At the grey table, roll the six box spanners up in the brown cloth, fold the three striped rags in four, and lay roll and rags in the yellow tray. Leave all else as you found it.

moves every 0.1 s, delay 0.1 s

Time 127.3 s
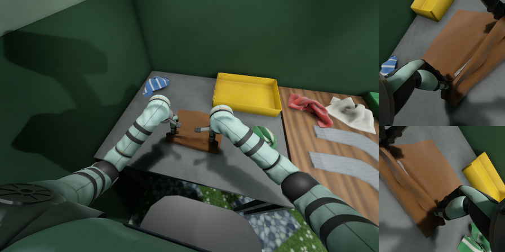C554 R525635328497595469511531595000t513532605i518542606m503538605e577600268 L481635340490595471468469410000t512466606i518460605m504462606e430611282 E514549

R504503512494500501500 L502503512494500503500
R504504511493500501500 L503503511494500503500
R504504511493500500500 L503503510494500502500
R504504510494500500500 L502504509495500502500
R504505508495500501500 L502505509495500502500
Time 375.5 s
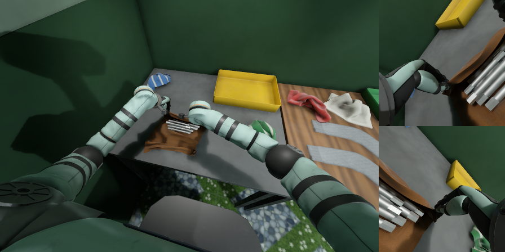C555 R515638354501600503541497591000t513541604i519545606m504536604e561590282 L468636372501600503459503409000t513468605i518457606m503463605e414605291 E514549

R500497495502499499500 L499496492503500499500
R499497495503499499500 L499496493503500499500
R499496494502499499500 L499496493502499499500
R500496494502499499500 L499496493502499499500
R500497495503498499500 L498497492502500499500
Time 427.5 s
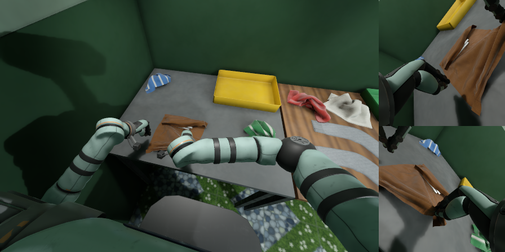C555 R494631319501600509513491599000t511533605i518540605m503542605e565585285 L450632333503600508461508408000t511461602i520458605m502458605e397612253 E514549

L502507491498502501500t499523502i501480502m500481501e502503494
L503508491499502501500t500520501i500483500m501483500
L503508490498502501500i498488498
L502508490498502501500t501505500m501495499
L502508491498502501500i498496498
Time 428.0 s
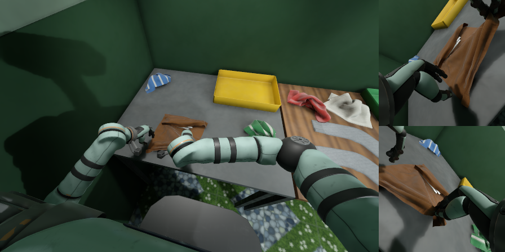C555 R494631320501600509513491599000t511533605i518540605m503542605e566585285 L451637329502600504458504409033t510484604i520439607m502438606e398613250 E514549

L502508491498501501500t501500500i499499499m501500499
L502508490498501501500
L502508491498502501500t501499500
L502508494
L501508496t501499501i499501500
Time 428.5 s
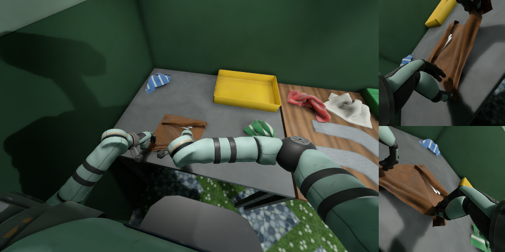C555 R494631320501600509513491599000t511533605i518540605m503542605e566585285 L451642324500600500455500411035t511484604i519437605m503437605e397613246 E514549

L501508498
L501509499
L501508499t501500500
L500506499
L500504499
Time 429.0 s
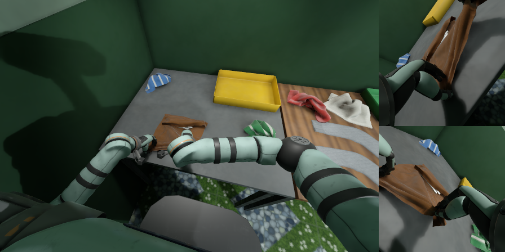C555 R494631320501600509513491599000t511533605i518540605m503542605e566585285 L452648324500600500455500411034t512484605i518438605m503437605e398613244 E514549

hold
hold
hold
L501500500t500495500i500505500m500505500
hold
L502500501i500505500m500505500
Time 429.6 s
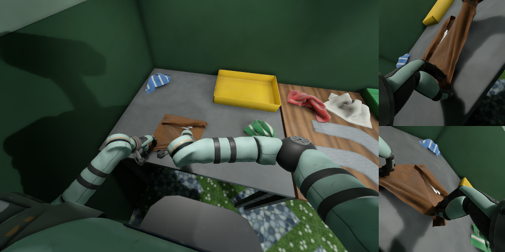C555 R494631320501600509513491599000t511533605i518540605m503542605e565585285 L452648324500600501455501411030t513482604i518440605m503440605e399614244 E514549

Lt500496500i500505500m500505500
L501500501t500496500i500505500m500505500
L501500501t500496500i500505500m500505500
L501500501t500495500i500505500m500505500
L501500501t500495500i500505500m500505500
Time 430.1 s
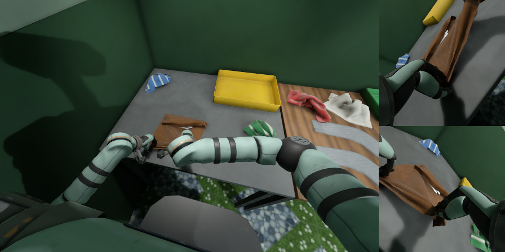C555 R494631320501600509513491599000t511533605i518540605m503542605e565585285 L452648325500600500455500411018t513477605i518447605m503447605e399614245 E514549

L501500501t500495500i500505500m500505500
L502501501t500494500i500505500m500505500
L502501502t500494500i500505500m500505500
Lt500492499i500506500m500505500
L501501501t500490499i500506500m500505500
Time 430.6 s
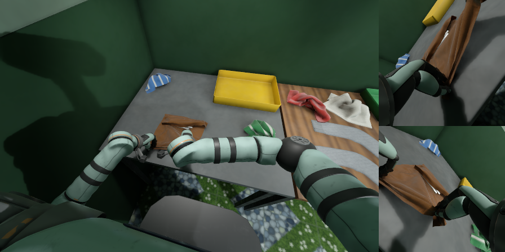C554 R494631320501600509513491599000t511533605i518540605m503542605e565585286 L453648327500600500455500411008t512475606i518454606m503454605e400614247 E514549

Lt500491499i500506499m500506500
Lt500491499i500506498m500506500
Lt500491499
Lt500490499
Lt501487496i499506498m501504498
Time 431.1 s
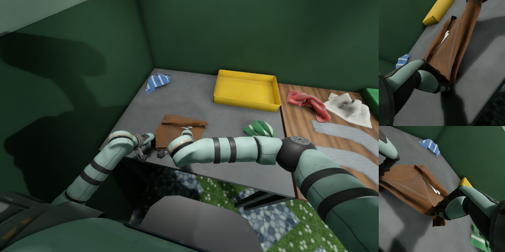C554 R494631320501600509513491599000t511533605i518540605m503542605e565585285 L453648327500600500455500411000t512470606i518459605m503461606e400614247 E514549

Lt503474489i498514493m502508495
Lt505461480i496523487m502512492
Lt506458478i496524486m502513492
L500500500t506459478m503512493
L500499500m502512492
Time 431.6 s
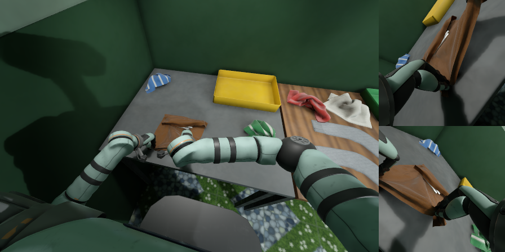C554 R494631320501600509513491599000t511533605i518540605m503542605e565585285 L453648327500600500455500411000t512468606i518460605m503461606e400614247 E514549

L500497500
L500494501
L500490502
L501486502501500500500
L501484503502500499500
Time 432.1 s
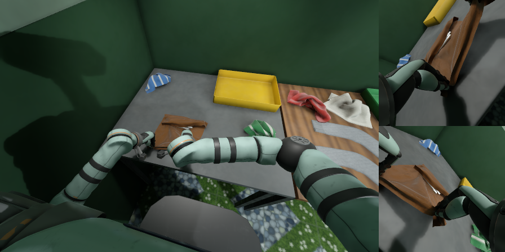C555 R494631320501600509513491599000t511533605i518540605m503542605e566585285 L453645327500600500455500411000t512467606i518460605m503461606e399614248 E514549

L500483505502499499500
L501481506502499499500
L501480506503499499500
L500481506503498498500
L501483505503499498500e502501504
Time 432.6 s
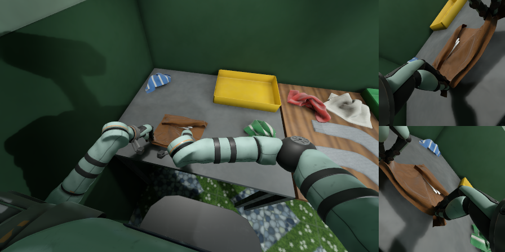C555 R494631320501600509513491599000t511533605i518540605m503542605e566585285 L453636331502600505457505410000t512467606i518460605m503461606e398613252 E514549

L501487503503499499500
L501490502
hold
L500497500
L500498499
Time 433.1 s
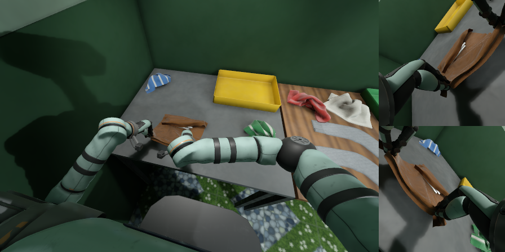C555 R494631320501600509513491599000t511533605i518540605m503542605e565585285 L453631333504600508458509410000t512467606i518460605m503461606e399613254 E514549

hold
hold
R501497500 L501497500
R502495502501499500500 L502495502501500500500
R503491505502499500500 L503492505502500499500
R504487508502499500500 L504489508502500499500
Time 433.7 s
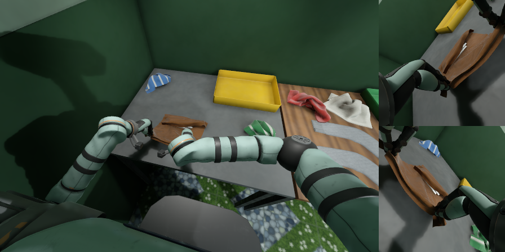C555 R495630321501600510512490599000t511533605i518540605m503542605e566584285 L453630334504600509458510410000t512467606i518460605m503461606e399613255 E514549

R506484511503499499500 L505486511503500499500
R506482513504499499500 L506484513504500499500
R506482514504499500500 L507484514503500499500
R507483514503499500500 L507485514503500498500
R507484515503499500500e506486505 L506487514504500498500
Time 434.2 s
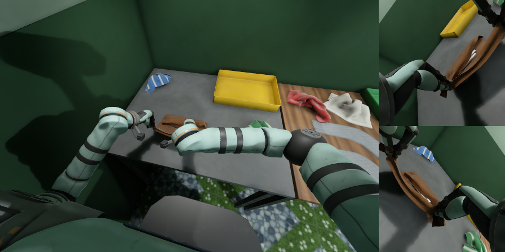C555 R497621328502599516510484598000t511533605i518540605m503542605e569579287 L456623342506599514458515410000t512467606i518460605m503461606e400612262 E514549

R507486516504499500500 L506488515504500499500
R508489517504500500500 L507490516503500499500
R508490517503500500500 L507492516503500499500
R508491517503500500500 L507492516503500499500
R508491518503500500500 L507491517503500499500
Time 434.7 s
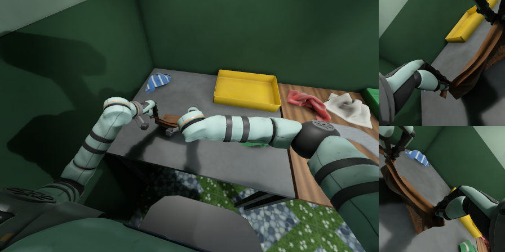C555 R501615338502598521509479597000t511533605i518539605m503542605e572574289 L460618351509598519459521411000t511467606i518460605m503461606e404612270 E514549

R507491516503500500500 L506492516502500499500
R507492514503500500500 L505493513502500499500
R505493511 L505494510502500499500
R504495507501500500500e501493502 L504495507502500499500
R503496503501500500500 L502496503
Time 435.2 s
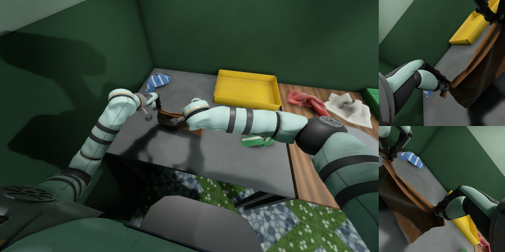C555 R505612347502597525508475596000t511533605i518539605m503542605e573570290 L463615360511597523459526412000t511467606i518460605m503461606e407611277 E514549

hold
hold
hold
R500499499
hold
hold
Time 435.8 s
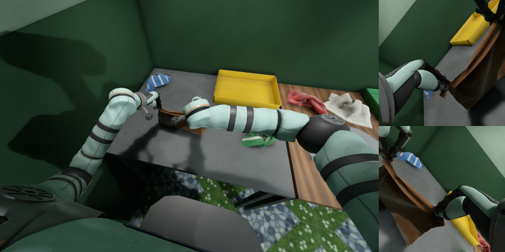C555 R505611347502597526508474596000t511533605i518539605m503542605e573569290 L463615360511597524459526412000t511467606i518460605m503460606e407611277 E514549

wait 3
R502498502501500500500 L502498502
R503498505 L503499505501500500500
R504498510502500500500 L504500510502500499500
R505498515504500500500 L505500514503500499500
R507499519504500500500 L506500516504500499500
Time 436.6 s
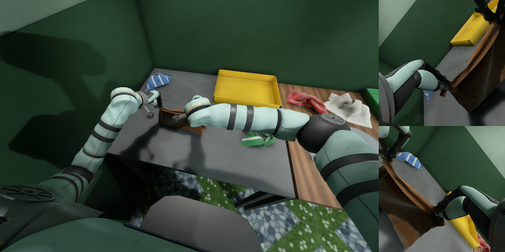C555 R506611350502596527508473596000t511533605i518539605m503542605e573569290 L464615363512596525459528413000t511467606i518460605m503460606e409611279 E514549

R507499521504500499500 L506501518504500498500
R507501520504500499500 L506502518504500498500
R507503519505499500500 L506504517504500499500
R506506517505499500500e497499501 L506506515504500499500
R506508516504499500500 L506508514504500498500
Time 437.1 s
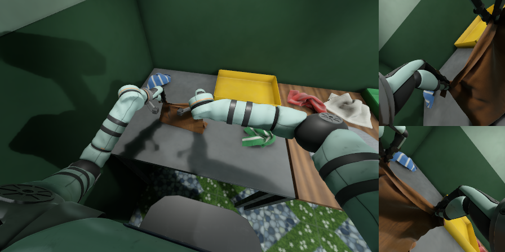C555 R510613363503594535507465593000t511533605i518539605m503542605e572568290 L467618374515594532460535415000t511467606i518460605m503460606e414611283 E514549

R506509516504498500500 L505508514504500498500
R506511515504498500500 L505509513503500499500
R506512514503499500500 L505510512503500499500
R505512513503499500500 L504510511503499499500
R504513511 L504511509
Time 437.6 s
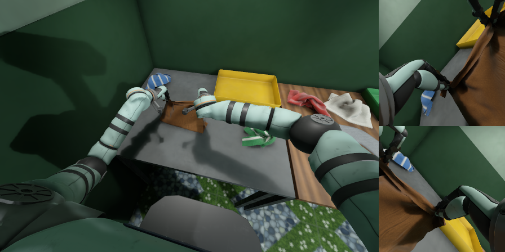C555 R512619372503591540505460591000t511533605i518539605m503542605e569570290 L470623382517591537461540417000t511467606i518461605m503460606e417611285 E514549

R504514509 L503512507501500500500
R504515508 L503512506
R504515507 L503512506
R503516507e486505498 L503513506
R504516507e484505498 L503512506
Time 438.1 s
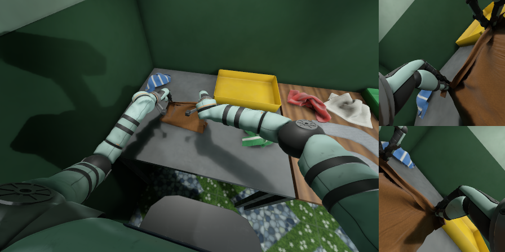C555 R514628378503591542504458591000t511533605i518539604m503542605e564574289 L471631387517591538462542418000t511467606i518461605m503460606e420611287 E514549

R503515506e484507497 L503512505
R503514505e483508497 L503513504
R502513503e485508496 L502512502
R502512500e486508496 L501510500
R501512497e488508496 L500510498
